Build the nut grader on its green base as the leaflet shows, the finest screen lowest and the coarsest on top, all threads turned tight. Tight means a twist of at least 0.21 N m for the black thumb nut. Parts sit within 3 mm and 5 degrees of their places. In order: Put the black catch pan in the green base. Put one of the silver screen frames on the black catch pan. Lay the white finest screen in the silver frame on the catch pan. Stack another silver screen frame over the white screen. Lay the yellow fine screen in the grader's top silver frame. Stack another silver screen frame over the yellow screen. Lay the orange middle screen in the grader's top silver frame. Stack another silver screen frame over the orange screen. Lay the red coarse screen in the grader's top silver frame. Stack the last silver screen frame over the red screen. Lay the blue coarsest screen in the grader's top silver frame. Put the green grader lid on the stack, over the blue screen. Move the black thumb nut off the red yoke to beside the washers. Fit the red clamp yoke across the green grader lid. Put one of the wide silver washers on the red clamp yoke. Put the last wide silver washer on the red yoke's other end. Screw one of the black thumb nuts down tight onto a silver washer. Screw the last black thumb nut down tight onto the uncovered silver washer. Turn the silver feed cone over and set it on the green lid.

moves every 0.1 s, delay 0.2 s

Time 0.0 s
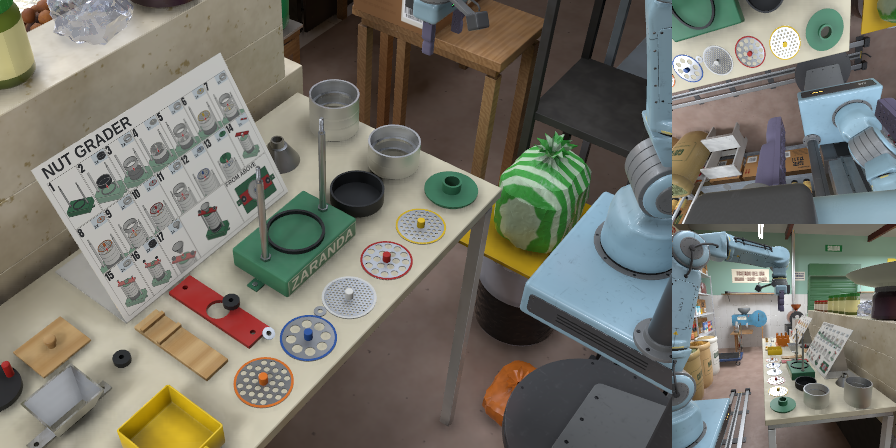C544 R534676530500600500563499577072e615630517

hold
B500503500
B500511500
B500521500
B499532500
B499542500
B499549500
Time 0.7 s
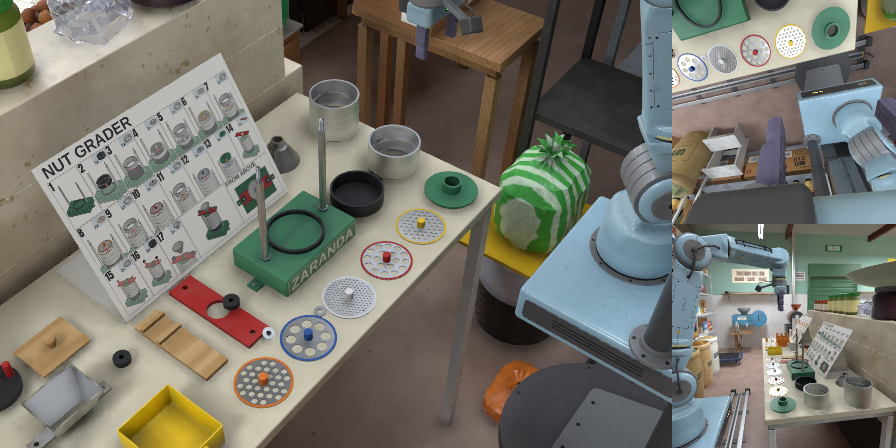C544 R529676524500600500563500578072e610630510

B499555500
B499560500
B499564500
B499564501
B499563501
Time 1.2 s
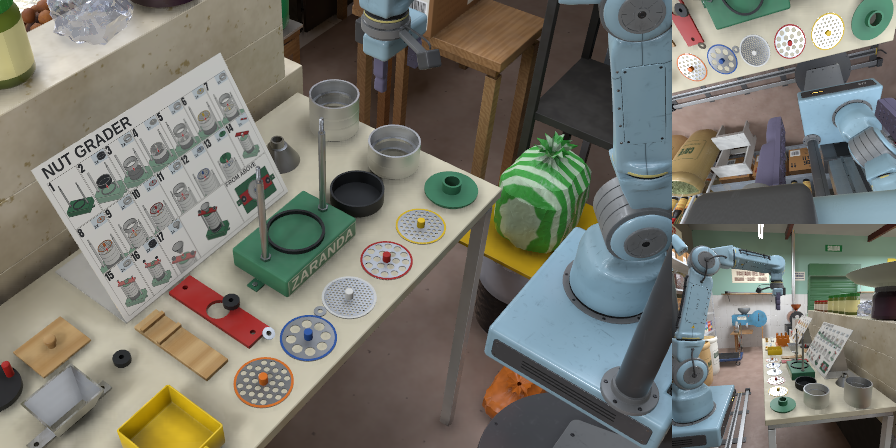C544 R510676499500600501563499578072e591630486

B499561500
B499557500
B499551500
B499543500
B500534500
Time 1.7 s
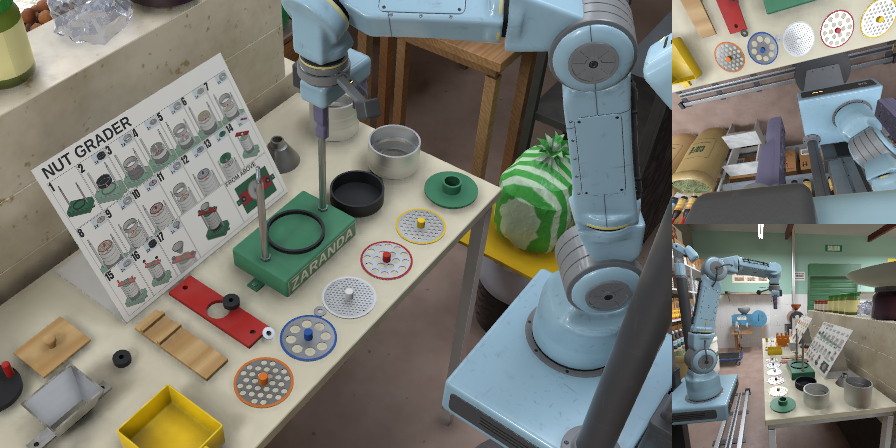C544 R490676474500600501563499578072e571630461

B500525500
B499515500
hold
hold
hold
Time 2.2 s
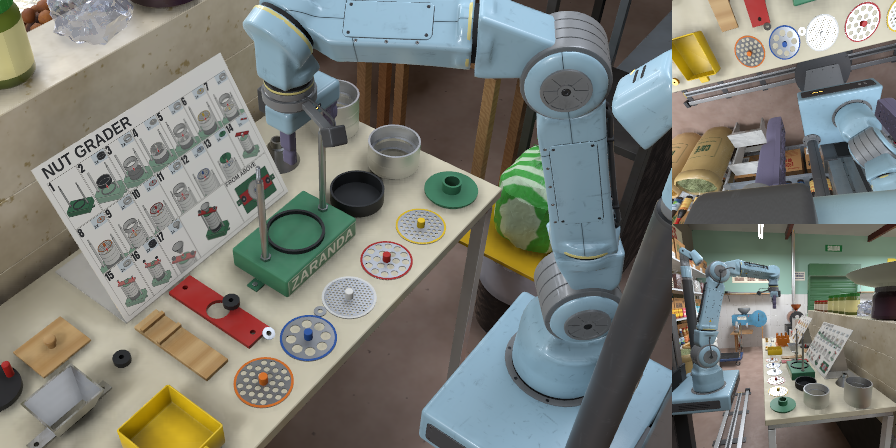C544 R482676464500600501563499578072e563630451

hold
hold
hold
R503507506
R507514513
R512523523500498500500
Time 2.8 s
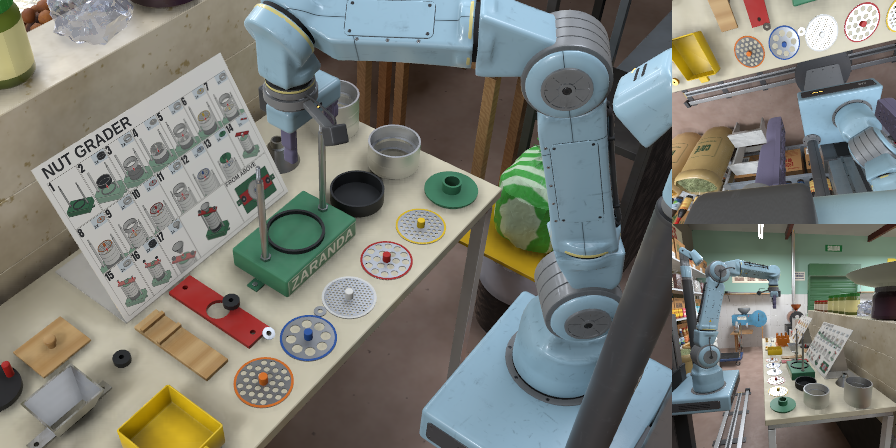C544 R483677465500600501563499578072e564630452

R515530529500494500460
R517532531500489500460
R517529530500485500460
R516526527500483500460
R514524525500482500469
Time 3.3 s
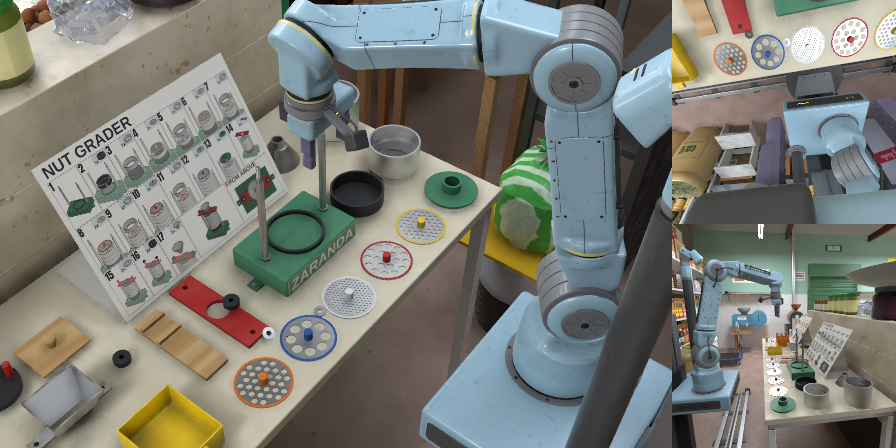C544 R490691478500600500553500585060e568629454

R514523524501482500500
R514523524501482500500
R514523524500482501500
R514523524500482501500
R514523524501482500500
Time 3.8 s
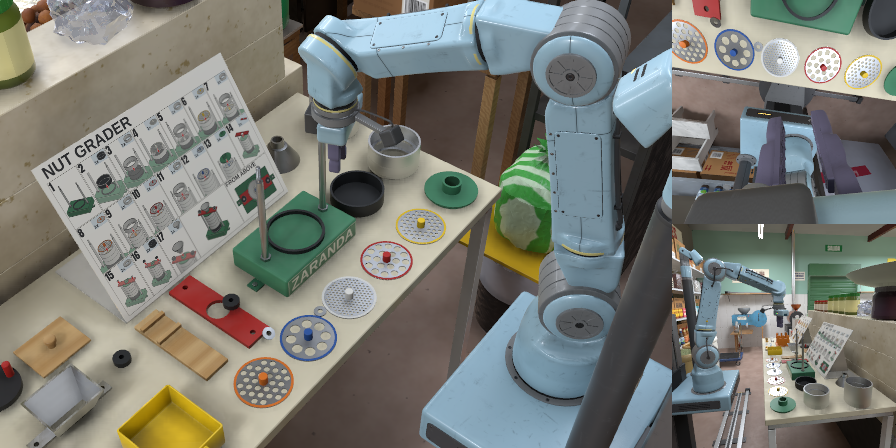C544 R499704492500600500521500598022e568629457

R513523523501482500500
R512523523500482500500
R512523523500482500500
R512523522500482500500
R512523522501482500500
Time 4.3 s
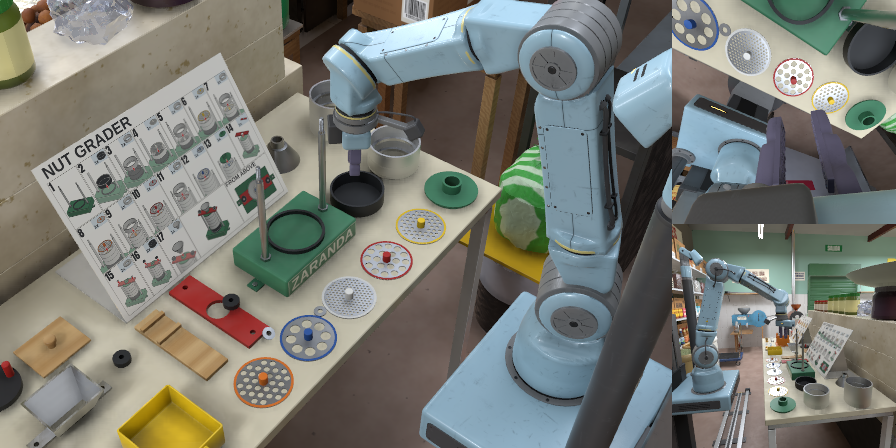C544 R506717505500600500486500599022e565631461

R511523522501482500500
R510523523500482500500
R510524524500482500500
R510525525500482500500
R510529529500484501500
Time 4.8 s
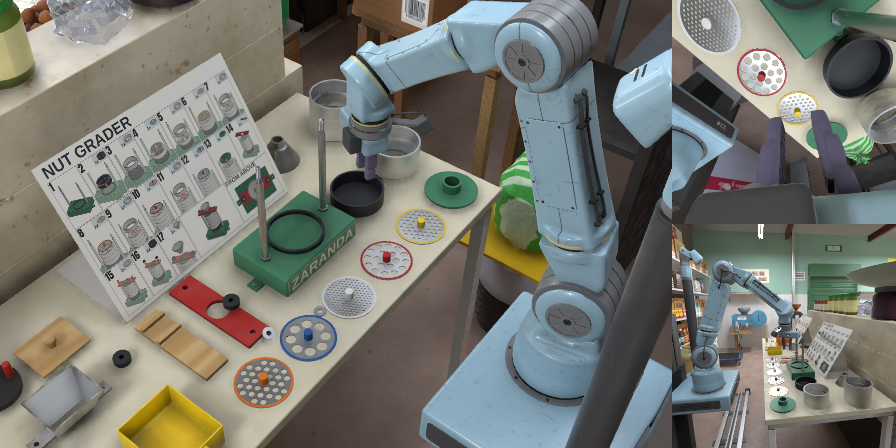C544 R512730517500600500453500588022e559633470

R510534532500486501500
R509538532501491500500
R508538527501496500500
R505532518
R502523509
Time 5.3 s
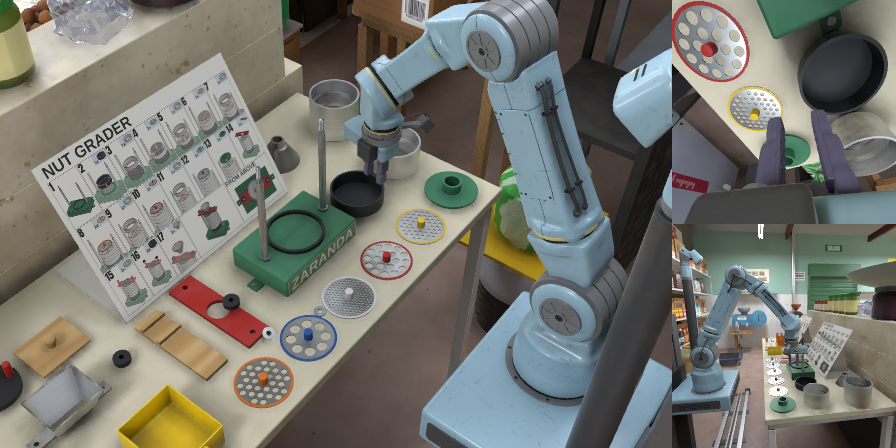C544 R518749533500600500433500574022e550642486

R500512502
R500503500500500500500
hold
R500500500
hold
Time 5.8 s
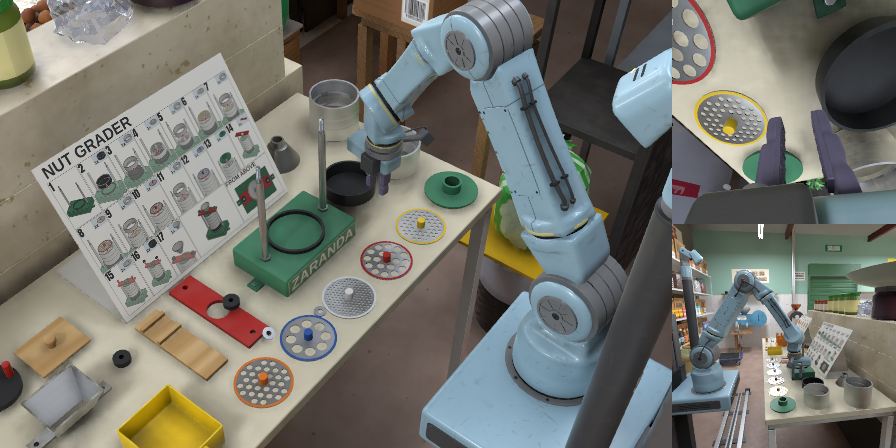C544 R519757537500600500432500574022e548645491

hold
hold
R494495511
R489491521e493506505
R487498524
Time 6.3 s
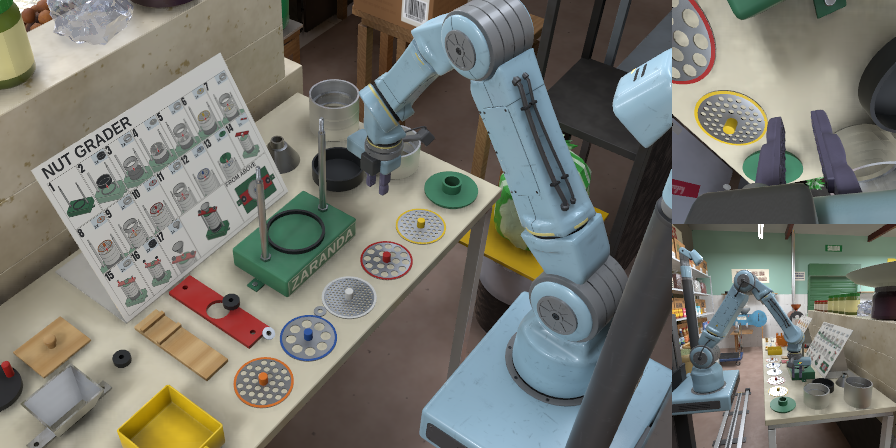C544 R519757537500600500433500574022e548645491

R488506519
R493506513
hold
hold
hold
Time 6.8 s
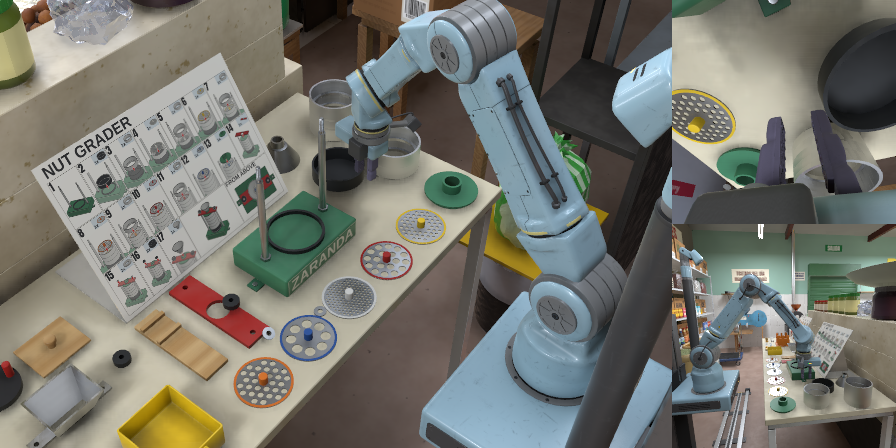C544 R514757547500600500433500574022e544649496

R496496508
R492494516
R491499518
R492505515
R495505509
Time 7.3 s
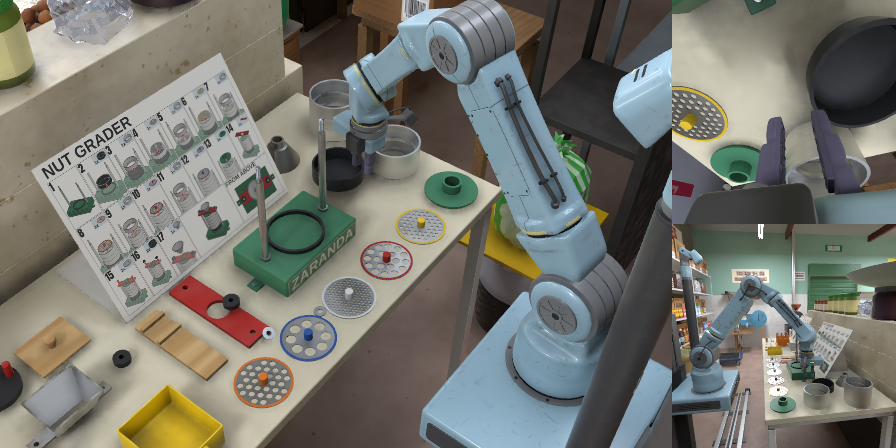C544 R511755551500600500433500574022e543651498

hold
hold
R498507499
R496515497
R496519497500499500500
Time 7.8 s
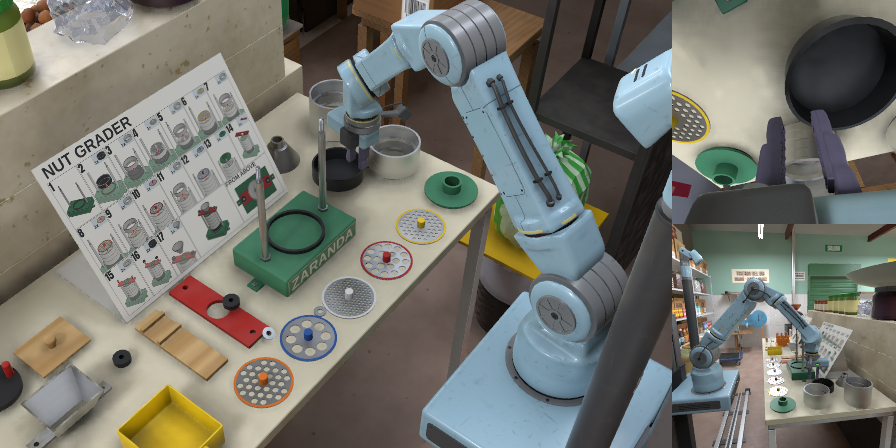C544 R510757555500600500433500574022e541654500

R497519498501499500489
R498517500
R498512501
R499506501
hold
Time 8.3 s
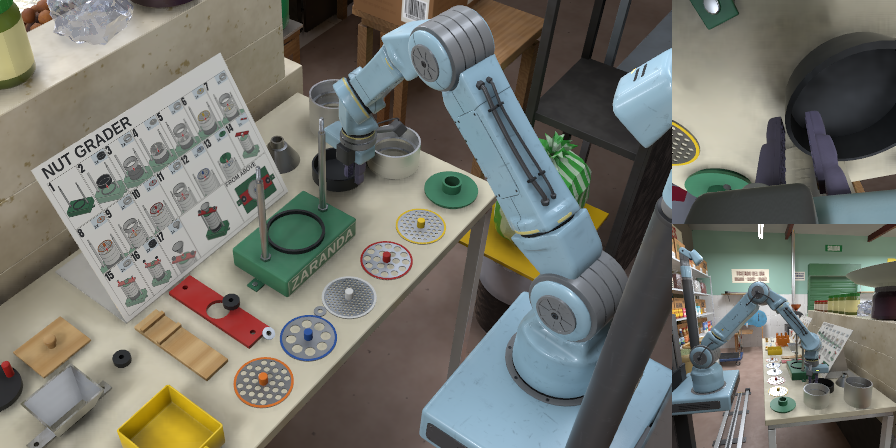C544 R508767554500600501432500573011e538658503

R500500500
R500499500500500500489
hold
R500500500
hold
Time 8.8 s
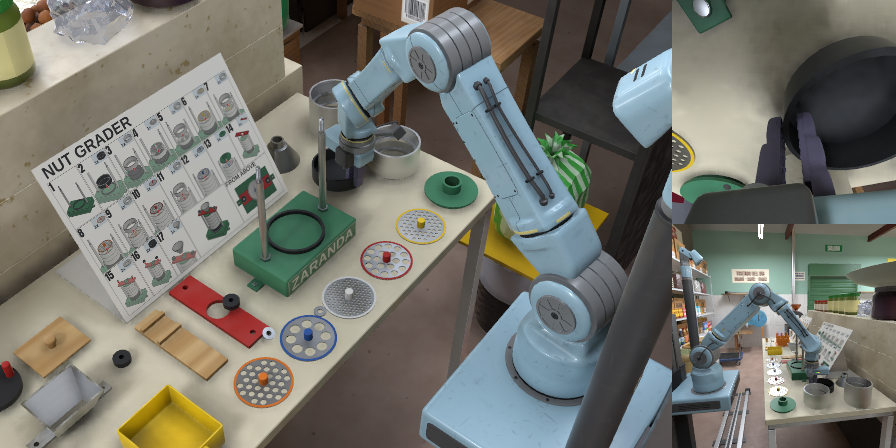C544 R508767554500600501432500573004e538658504

hold
hold
R501499500
R501494499
R502487495
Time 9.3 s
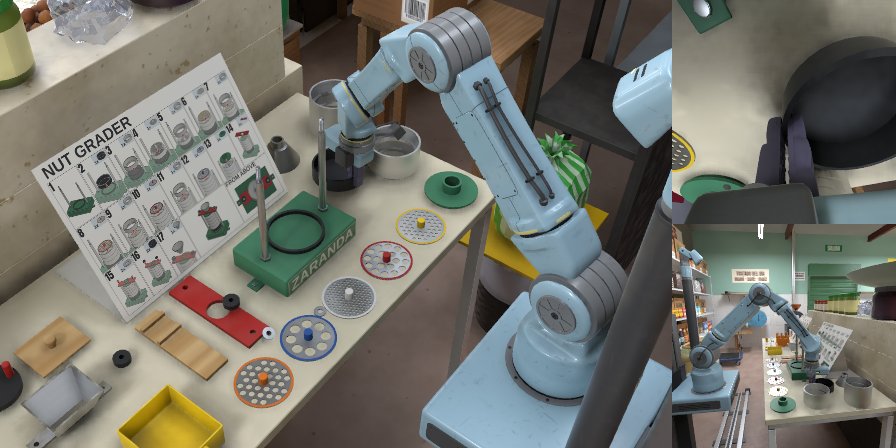C544 R508767554500600501432500573004e538658504

R506480483
R511475470
R516474461
R519476456
R521480454499500500500e521473464
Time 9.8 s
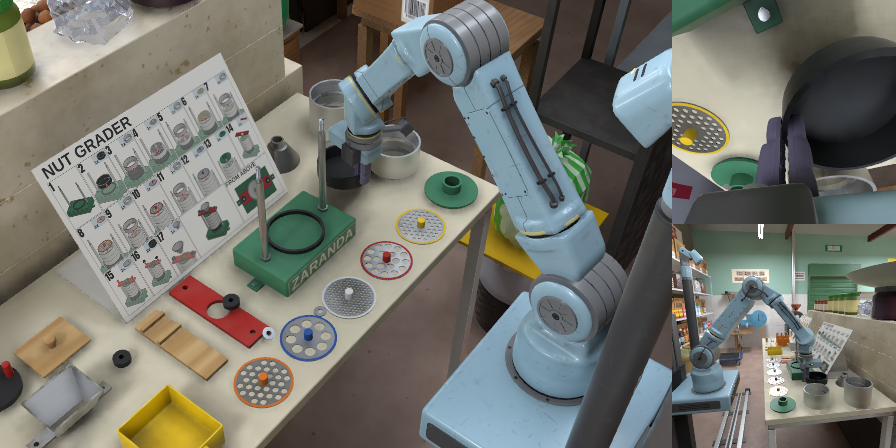C544 R512757542500600501432499573004e544648493

R521485452
R514489449
R504491447
R489491449
R476491453
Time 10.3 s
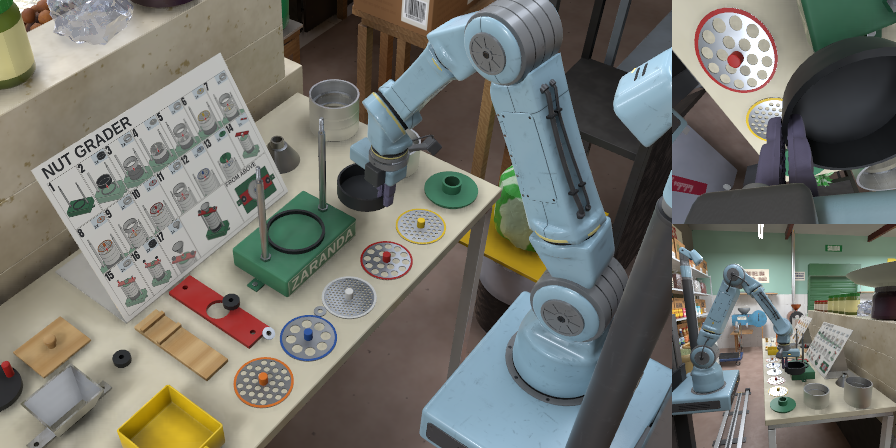C544 R520749515500600500432499573004e555636474

R464492463
R456494476
R451499492
R452504505
R462507511
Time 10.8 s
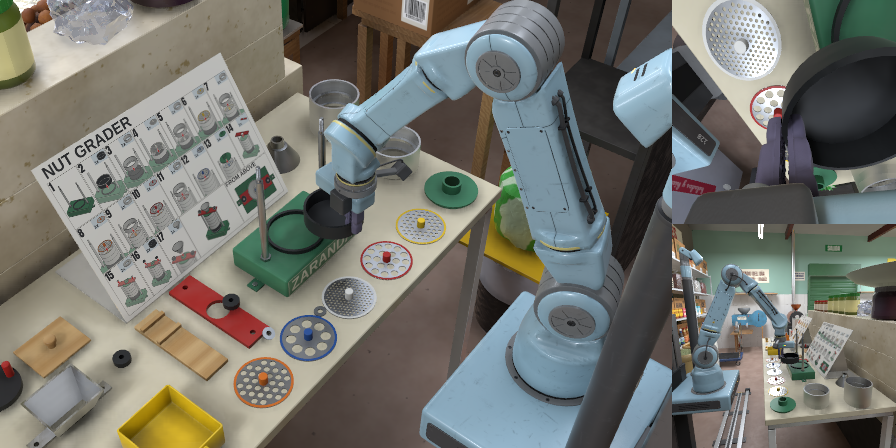C544 R500745499500600500432500573004e548636467

R476508510
R488505506
R496503502
hold
hold
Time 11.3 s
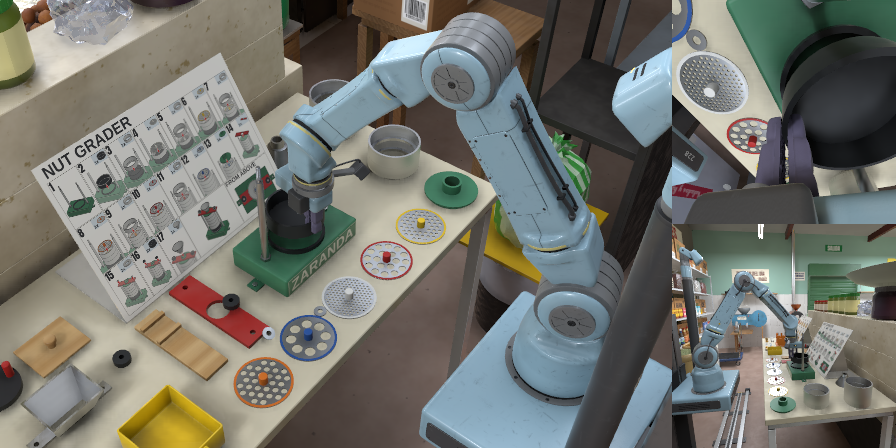C544 R488749503500600500432500573004e539642471

hold
R500501500
R500504500
R500505500
R500505499
R500505499
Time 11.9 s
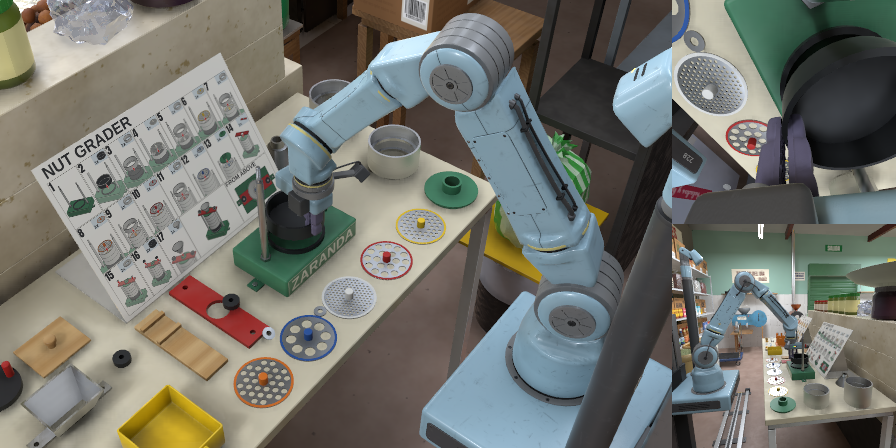C544 R488750503500600500432500573004e538642471

R499506499
R499505500
R500505500
R500505500e496503498
R500505500
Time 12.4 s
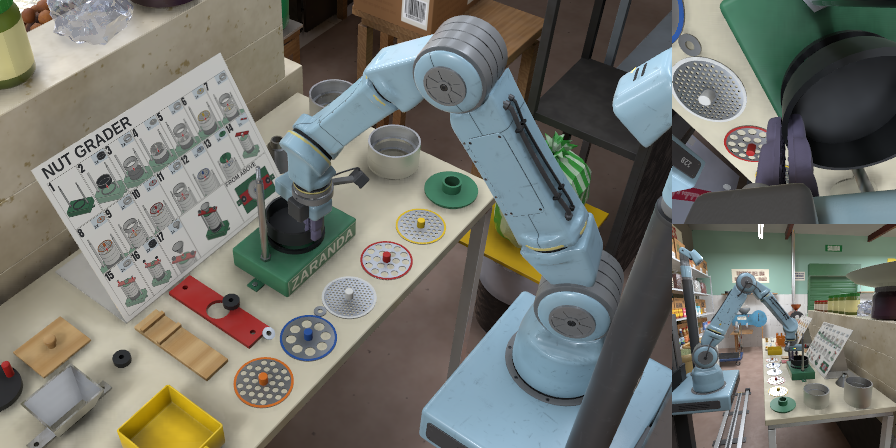C544 R488753503500600500432500573004e537644472

R500504500
R501503500
R500503500
R500502500
hold
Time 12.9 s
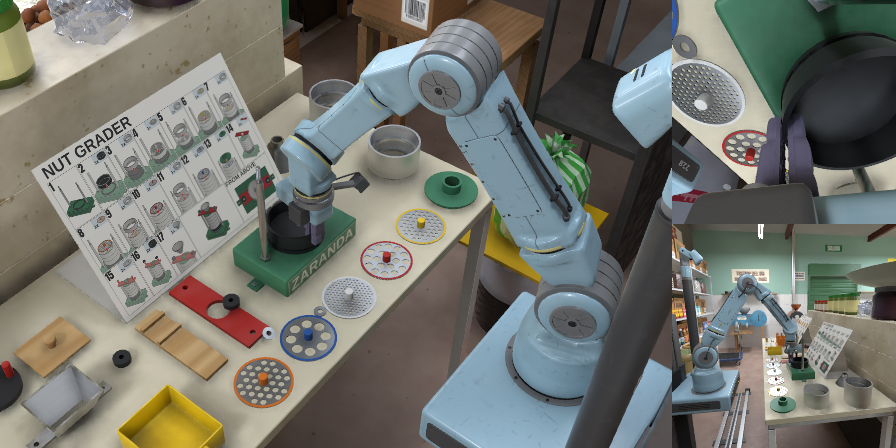C544 R488756503500600500432500573004e535645472

R500500500
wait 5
R500500501500500500510
R500500501500500500507
hold
R500500500
R501497499
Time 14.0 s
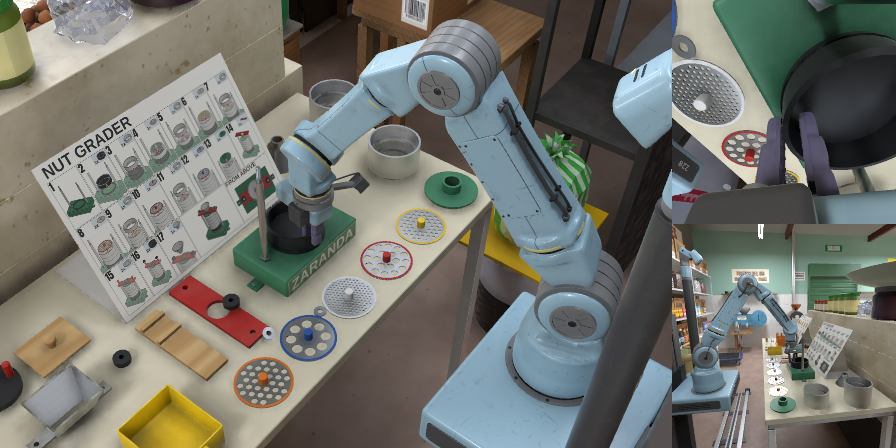C544 R488756503500600500432500573014e535645472

R501491499
R504485498
R508482499
R519482500500500500509
R534485502
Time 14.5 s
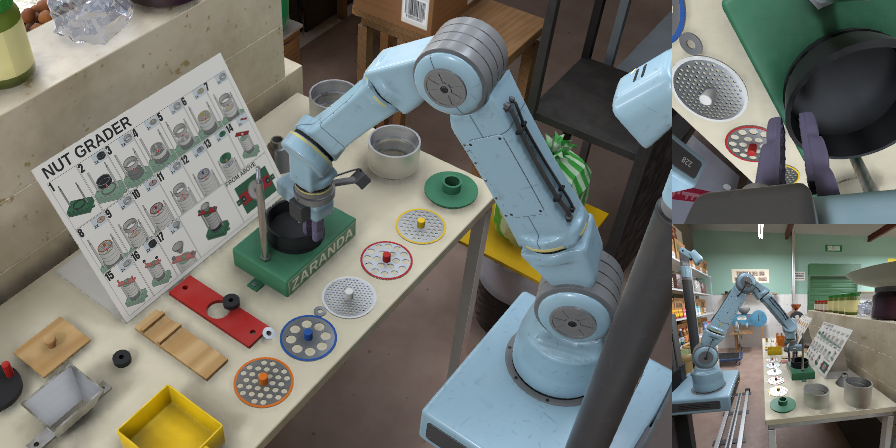C544 R489751502500600500432500573013e539642470

R545488508
R548491515
R544494526
R535498537
R526501545
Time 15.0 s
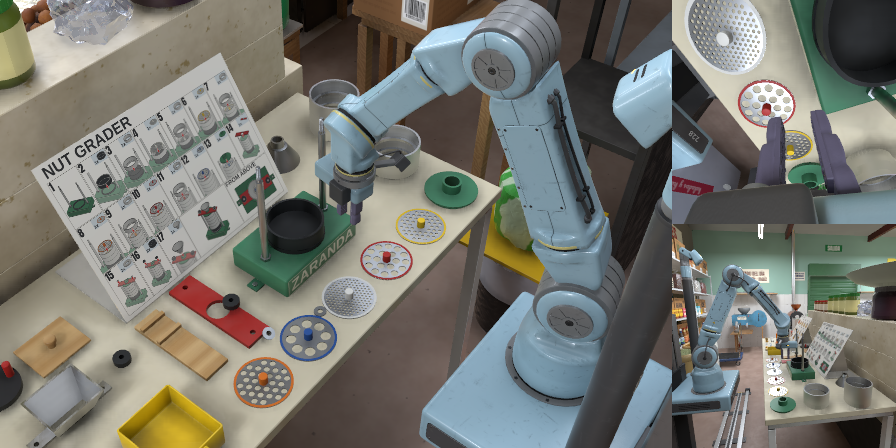C544 R510744507500600500432499573022e556635470

R521502550
R521502551
R522501550
R523501549e498509525
R523503549
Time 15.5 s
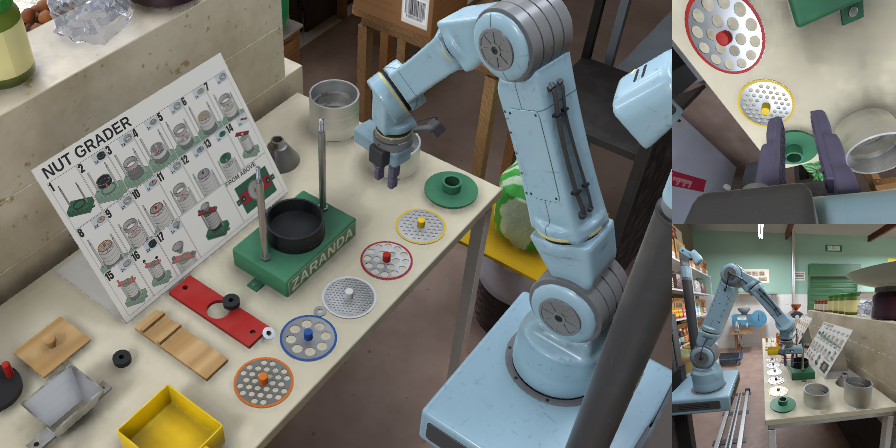C544 R524744532500600500432500573022e557638483

R521507549
R521509549
R517510541
R512509529
R507506517
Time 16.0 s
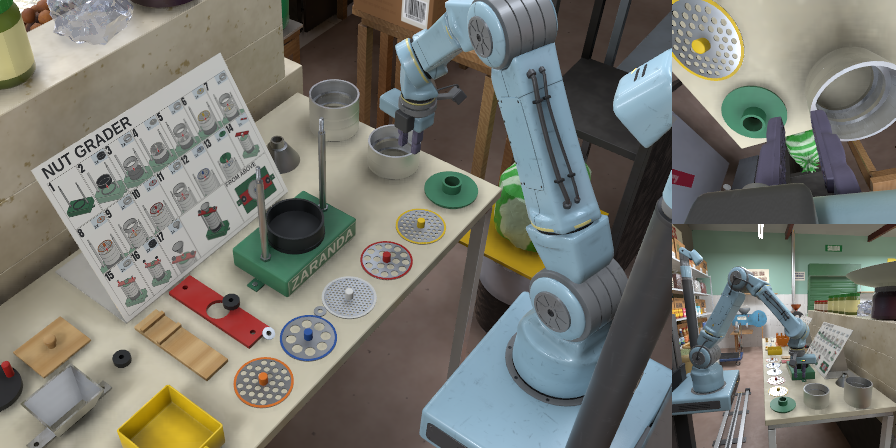C544 R537747559500600500432500573022e557646499

R502503507
hold
hold
hold
R497507497
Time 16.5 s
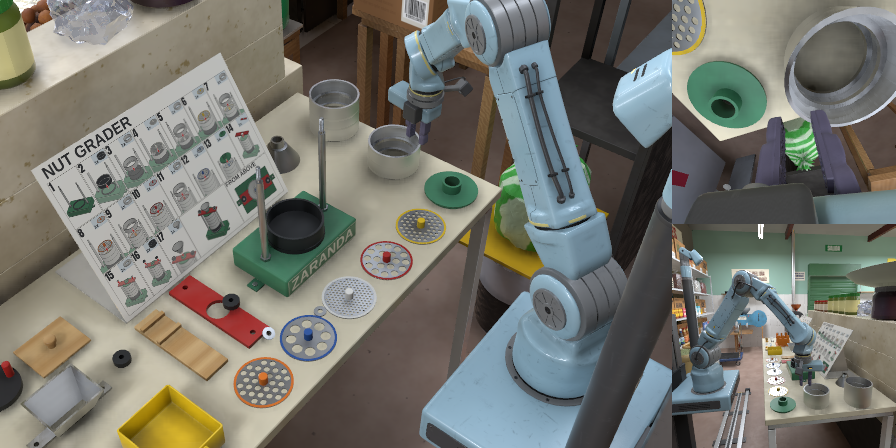C544 R539750565500600500432500573022e557648503

R494514495
R493519495500501500500
R494519497500501500489
R496517500500500500500
R498513501
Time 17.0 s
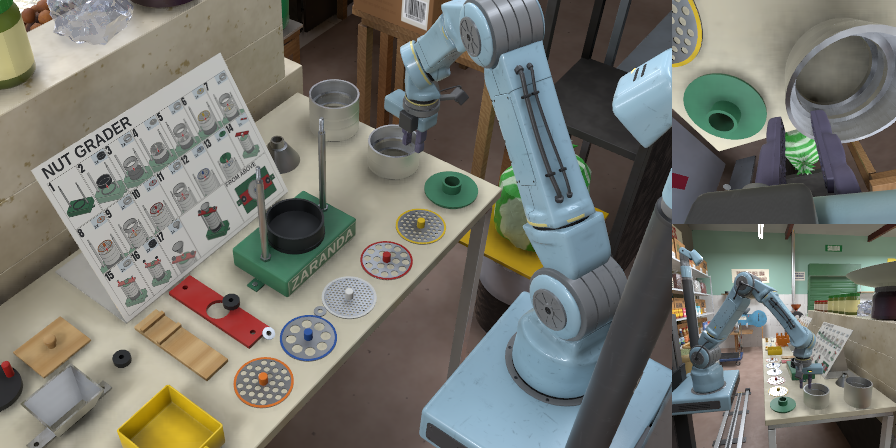C544 R537756563500600500433500574022e554650505

hold
R500502500
hold
R500500500500500500489
hold
